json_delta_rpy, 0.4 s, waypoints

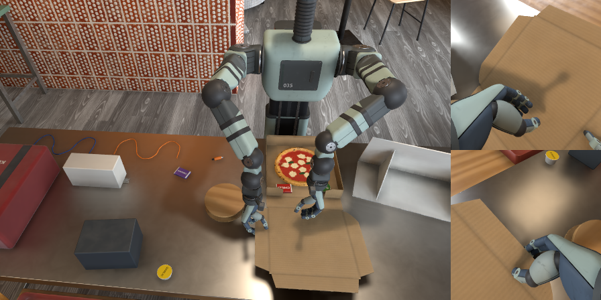R 581 -121 25, 21 64 -74, 16 -77 -62, 20, tips 13 23 104, 20 56 105, 6 56 105, -8 34 56. L 539 9 71, 16 -67 -73, -15 -75 65, 20, tips 13 -23 104, 18 -56 105, 3 -55 105, -11 -56 102. Base. Camera 1192 -155 1016, -70 -9 -71, -9 100 -4

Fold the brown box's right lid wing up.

{"right": {"position": {"x": 0.2, "y": 0.1, "z": 0.0}, "rotation": {"roll": 0.0, "pitch": 0.1, "yaw": 0.0}, "thumb": {"thumb_x": -0.2, "thumb_y": 0.2, "thumb_z": 0.5}, "index": {"index_x": 0.0, "index_y": -1.0, "index_z": -1.0}, "middle": {"middle_x": 0.0, "middle_y": -0.4, "middle_z": -0.4}, "ring": {"ring_x": 0.0, "ring_y": 0.8, "ring_z": -0.5}}, "left": {"position": {"x": 46.9, "y": 12.1, "z": -36.8}, "rotation": {"roll": -2.3, "pitch": 0.2, "yaw": -0.7}, "thumb": {"thumb_x": 0.0, "thumb_y": 0.7, "thumb_z": 0.0}, "index": {"index_x": -0.3, "index_y": -0.6, "index_z": 0.1}, "middle": {"middle_x": 0.0, "middle_y": -0.1, "middle_z": 0.0}, "ring": {"ring_x": 0.0, "ring_y": -0.1, "ring_z": 0.0}}, "base": {"forward": 0.1, "left": 0.0, "turn_left": 0.0}}
